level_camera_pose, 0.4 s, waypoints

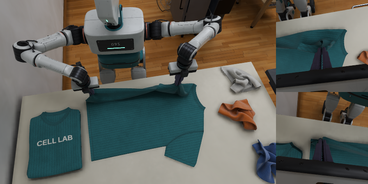R -282 979 506, -3 98 17, 99 0 16, 3. L 198 909 525, 0 100 0, 99 0 16, 5. Base. Camera 1871, -2 89 46, 100 2 0
R429745377497598517599500516003 L550727381500600500599500516005 B500500500

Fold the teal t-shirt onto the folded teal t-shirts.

R430746372494593535599500516001 L551733371497599517599500516004
